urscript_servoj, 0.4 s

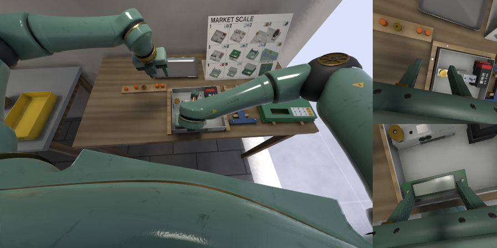R joints 89 3 -115 108 -154 86 79, 378 46 72, 36 9 -93, 25 -97 1, 83. L joints 94 47 -96 110 -137 87 55, 518 205 191, 34 -3 -94, 22 -97 11, 54. Torso joints 351. Base. Camera 123 12 567, 44 8 -89, 19 -98 0
servoj([1.5534, 0.0464, -2.0156, 1.8899, -2.6844, 1.5002, 1.3755]) # right
rq_move(63) # right
servoj([1.6463, 0.8289, -1.6733, 1.9249, -2.3930, 1.5265, 0.9585]) # left
rq_move(130) # left
set_torso([0.351])
set_base([0.000, 0.000, 0.0000])

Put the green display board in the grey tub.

servoj([1.5529, 0.0449, -2.0202, 1.8947, -2.6973, 1.5038, 1.3847]) # right
rq_move(28) # right
